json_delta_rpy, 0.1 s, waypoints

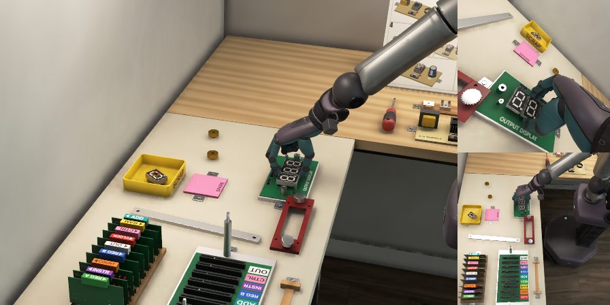R 495 147 30, 1 -1 -100, 98 21 1, 38, tips 15 17 124, 23 70 125, 6 70 125, -10 43 56, -22 42 51. Base. Camera 2 1535 898, 37 -79 -49, -90 -43 2

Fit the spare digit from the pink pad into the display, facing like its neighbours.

{"arm": {"position": {"x": -1.8, "y": -1.4, "z": -16.0}, "rotation": {"roll": -0.2, "pitch": 0.5, "yaw": 0.0}, "grip": 0.25, "thumb": {"thumb_x": 3.5, "thumb_y": 35.4, "thumb_z": -10.9}, "index": {"index_x": -1.6, "index_y": -16.3, "index_z": -5.2}, "middle": {"middle_x": -0.6, "middle_y": -18.4, "middle_z": -6.7}, "ring": {"ring_x": -0.5, "ring_y": -0.5, "ring_z": 0.1}, "little": {"little_x": 0.8, "little_y": -0.8, "little_z": 0.8}}, "base": {"forward": -0.3, "left": 0.0, "turn_left": 0.0}}
